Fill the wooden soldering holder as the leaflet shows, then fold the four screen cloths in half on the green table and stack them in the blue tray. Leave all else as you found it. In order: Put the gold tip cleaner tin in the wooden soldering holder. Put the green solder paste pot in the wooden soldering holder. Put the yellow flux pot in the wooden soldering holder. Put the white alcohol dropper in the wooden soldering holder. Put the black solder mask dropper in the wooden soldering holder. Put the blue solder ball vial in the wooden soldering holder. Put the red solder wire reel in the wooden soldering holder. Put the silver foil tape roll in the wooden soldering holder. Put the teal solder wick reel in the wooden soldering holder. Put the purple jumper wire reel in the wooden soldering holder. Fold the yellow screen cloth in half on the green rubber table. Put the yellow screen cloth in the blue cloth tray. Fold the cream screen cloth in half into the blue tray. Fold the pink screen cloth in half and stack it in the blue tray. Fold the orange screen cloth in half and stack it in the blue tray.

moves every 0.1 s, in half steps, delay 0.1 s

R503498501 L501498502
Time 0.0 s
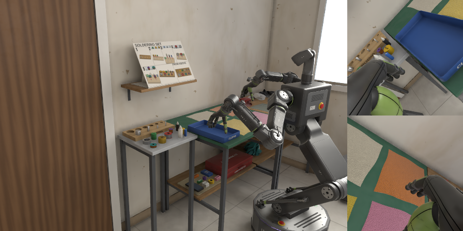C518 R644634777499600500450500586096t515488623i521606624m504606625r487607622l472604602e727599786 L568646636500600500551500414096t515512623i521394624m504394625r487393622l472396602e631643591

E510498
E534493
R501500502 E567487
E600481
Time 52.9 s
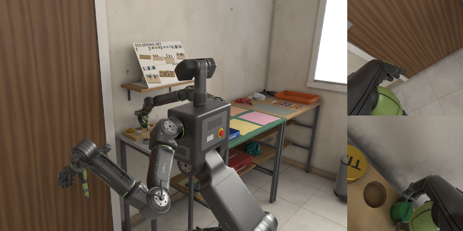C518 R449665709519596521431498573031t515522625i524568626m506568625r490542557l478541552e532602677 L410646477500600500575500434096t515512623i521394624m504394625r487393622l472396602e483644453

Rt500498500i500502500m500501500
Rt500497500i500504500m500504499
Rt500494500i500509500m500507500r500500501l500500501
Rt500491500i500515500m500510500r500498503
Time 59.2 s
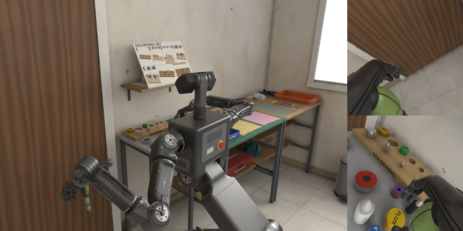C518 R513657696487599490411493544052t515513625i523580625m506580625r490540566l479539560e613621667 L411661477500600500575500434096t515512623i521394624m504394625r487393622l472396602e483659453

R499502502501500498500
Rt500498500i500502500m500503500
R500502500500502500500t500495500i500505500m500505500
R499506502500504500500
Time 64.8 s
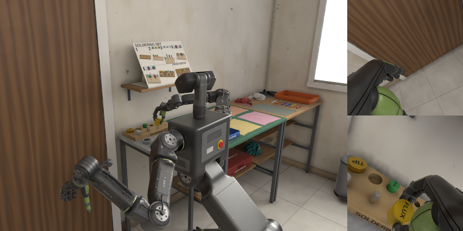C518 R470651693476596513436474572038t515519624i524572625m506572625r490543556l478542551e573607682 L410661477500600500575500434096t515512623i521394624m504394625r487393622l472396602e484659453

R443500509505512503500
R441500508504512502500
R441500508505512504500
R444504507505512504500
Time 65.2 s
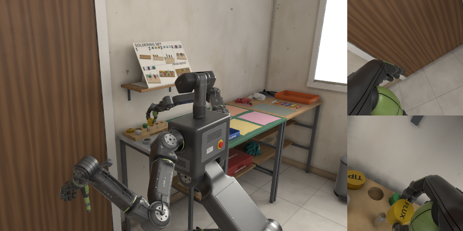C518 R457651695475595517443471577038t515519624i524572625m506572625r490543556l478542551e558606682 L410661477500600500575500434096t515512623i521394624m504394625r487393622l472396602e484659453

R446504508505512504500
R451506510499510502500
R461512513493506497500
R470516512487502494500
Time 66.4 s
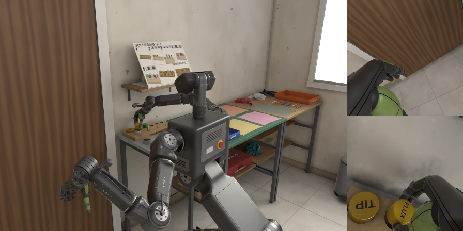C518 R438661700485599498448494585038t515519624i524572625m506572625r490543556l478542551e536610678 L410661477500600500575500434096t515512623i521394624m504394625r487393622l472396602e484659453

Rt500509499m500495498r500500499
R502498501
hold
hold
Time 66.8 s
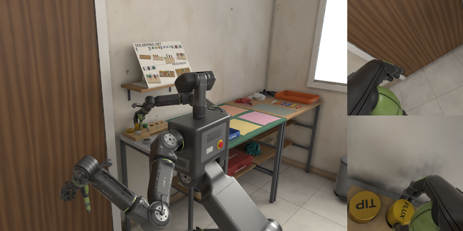C518 R438662700485599498448494585038t515518624i524572625m506571625r490543556l478542551e536610678 L410661477500600500575500434096t515512623i521394624m504394625r487393622l472396602e484659453

hold
hold
R504498500
hold
hold
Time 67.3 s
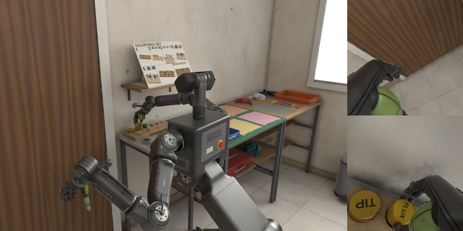C518 R438661699485599498448494585038t515518624i524572625m506571625r490543556l478542551e536610679 L410661477500600500575500434096t515512623i521394624m504394625r487393622l472396602e484659453

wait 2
R499502502
R500506500
R500508500
R500508500
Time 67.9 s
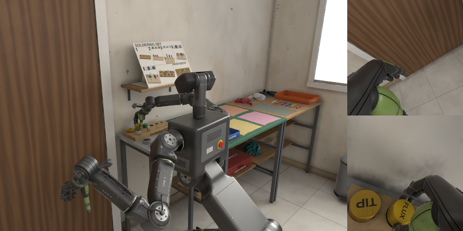C518 R438663699485599498448494585038t515518624i524572625m506571625r490543556l478542551e536611679 L410661477500600500575500434096t515512623i521394624m504394625r487393622l472396602e484659453

R502508501
R502508501
R502508501
R502506501
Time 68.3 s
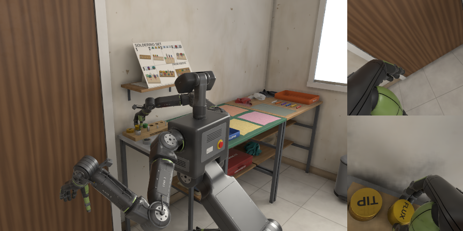C518 R438665699485599498448494585038t515518624i524572625m506571625r490543556l478542551e536612679 L410661477500600500575500434096t515512623i521394624m504394625r487393622l472396602e484659453

R502504501
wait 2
Rt500506500i500497500m500498500
Rt500501500i500499500m500499500
Rt500498500i500501500m500501500
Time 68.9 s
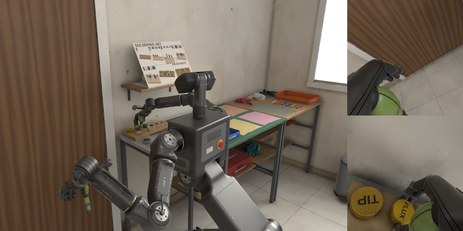C518 R438665699485599498448494585039t515518625i524572625m506572625r490543556l478542551e536612679 L410661477500600500575500434096t515512623i521394624m504394625r487393622l472396602e484659453

Rt500496500i500503500m500503500
Rt500494500i500507500m500508500r500500501l500500501
Rt500492500i500509500m500509500r500500503l501498503
Rt500492500i500506500r500499503l501497504
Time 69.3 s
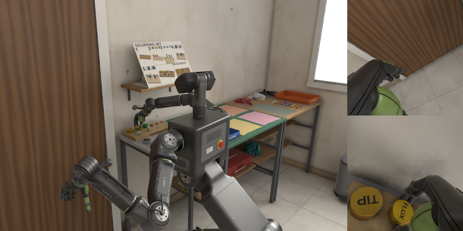C518 R438665699485599498448494585051t515513625i524579625m506579625r490543557l478541552e536612679 L410661477500600500575500434096t515512623i521394624m504394625r487393622l472396602e484659453

Rr500498506l500499504
Rt501496499r500499504l500500503
Rr500500504l500500503
Rr500500502
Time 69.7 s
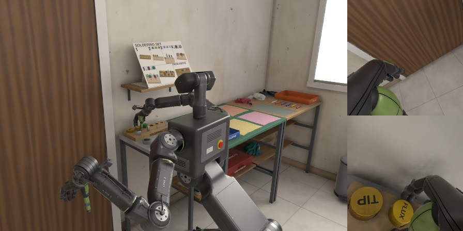C518 R438665699485599498448494585059t515508624i524582625m506582625r490541562l478540556e536612679 L410661477500600500575500434096t515512623i521394624m504394625r487393622l472396602e484659453

Rt501500500r500500502l500500502
Rt500501500
Rt500502501r500499501l501500501
Rr500499501
Rt500502501l501499501
R501498503t500503500r500500501
R501494503502500501500
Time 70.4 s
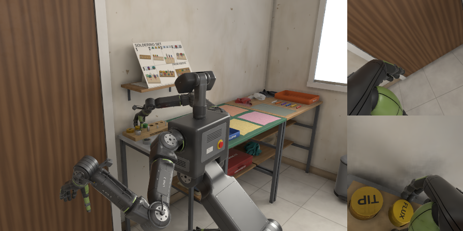C518 R438665699485599498448494585057t515510625i524582625m506582625r490540566l479539560e536612679 L410661477500600500575500434096t515512623i521394624m504394625r487393622l472396602e484659453

R502486501504500502500t499503500
R504478497505500503500t499501500
R508474497508500506500
R518472495514500509500e526480506
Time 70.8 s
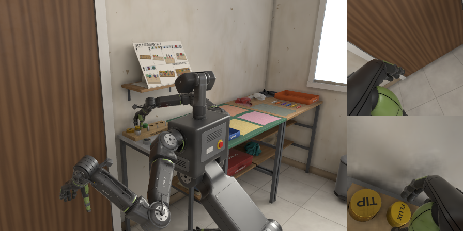C518 R439660699482598503448488585055t515512625i524582625m506582625r490540566l479539560e538610679 L410661477500600500575500434096t515512623i521394624m504394625r487393622l472396602e484659453

R528472491517500510500
R538474489519500511500
R545476488518500513500
R553478485511498510500
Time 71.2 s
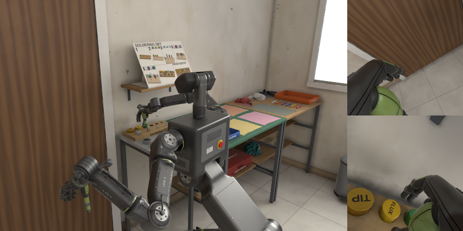C518 R448655697474595517450472582055t515511624i524582625m506582625r490540566l479539560e547607681 L410661477500600500575500434096t515512623i521394624m504394625r487393622l472396602e484659453

R560482484503496504500
R564486486497496501500
R566488487496496500500
R566490487496494500500
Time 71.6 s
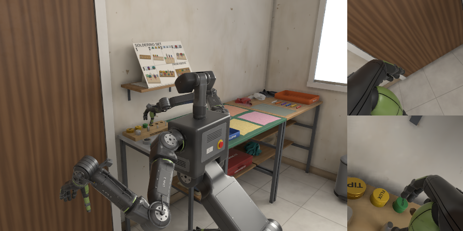C518 R460652694472595515448472581055t515512624i524582625m506582625r490540566l479539560e562607683 L410661477500600500575500434096t515512623i521394624m504394625r487393622l472396602e484659453

R567490485494494499500
R565492484494496499500
R564494486494496499500
R562494485493496497500
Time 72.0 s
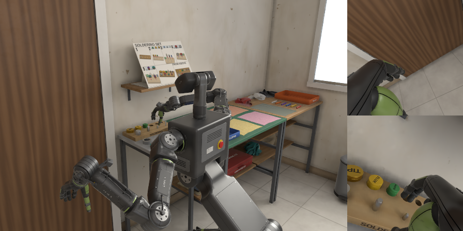C518 R474650690471595511445474580055t515512624i524582625m506582625r490540566l479539560e577608682 L410661477500600500575500434096t515512623i521394624m504394625r487393622l472396602e484659453

R560496484491496496500 L499498502
R560498486489496495500
R560498486489496495500
R560498484491496496500
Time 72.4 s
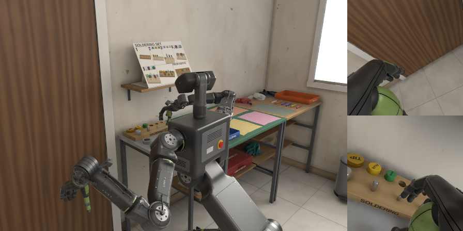C518 R489650686474597503442482579055t515512624i524582625m506582625r490540566l479539560e591611679 L410661477500600500575500434096t515512623i521394624m504394625r487393622l472396602e484659453

R560498486491496496500
R560498486491496496500
R558498485490496498500
R558498485490496498500
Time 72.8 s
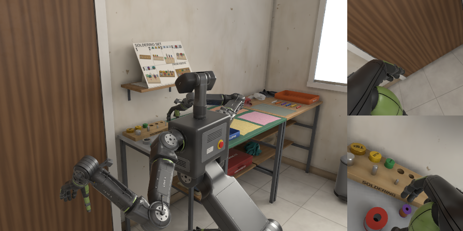C518 R501649682476597497440488579055t515512624i524582625m506582625r490540566l479539560e604616673 L410661477500600500575500434096t515512623i521394624m504394625r487393622l472396602e483659453

R555498486491496496500
R543498489493498497500
R527500495495498497500
R512500499
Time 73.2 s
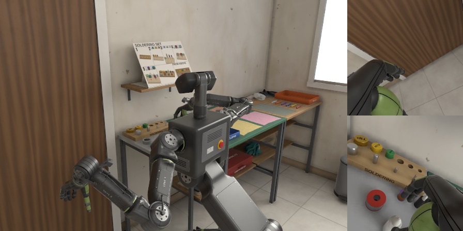C518 R511649679478597491437493578055t515512624i524582625m506582625r490540566l479539560e612620667 L410661477500600500575500434096t515512623i521394624m504394625r487393622l472396602e483659453

hold
hold
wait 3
R497502501
hold
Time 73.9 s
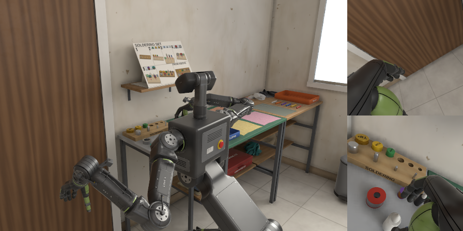C518 R511649679478597491437493578055t515512624i524582625m506582625r490540566l479539560e612620667 L410661477500600500575500433096t515512623i521394624m504394625r487393622l472396602e483659453

hold
R499506502t500502500i500498500m500498500
R499516502i500499500m500499500
R500524504t501507500i500496500m500497500r500500498l500500498
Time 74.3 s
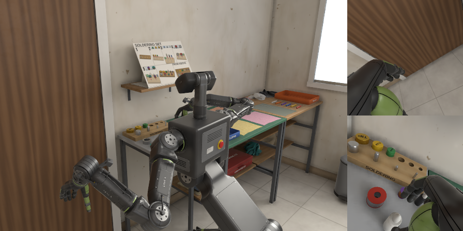C518 R511651679478597491437493578053t515513624i524581625m506581625r490540566l479539560e613620667 L410661477500600500575500434096t515512623i521394624m504394625r487393622l472396602e483659453

R500528504t500501500i500499500m500499500r499500500l500500499
R499532502t500505500i500497500m500497500r500500499
R499532502t500501500i500499500m500499500r500500501l500500501
R501530503t500506499i500497500m500497500r500500499l500500499
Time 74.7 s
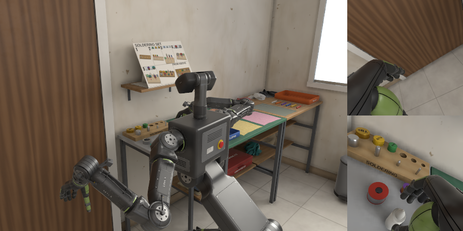C518 R511658680479597491437493578046t515518625i524578625m506578625r490540566l479539559e613621666 L410661477500600500575500434096t515512623i521394624m504394625r487393622l472396602e483659453

R502528501t500499500i500499500m500499500r500500501l500500501
R500528500
R499528502
R499522502
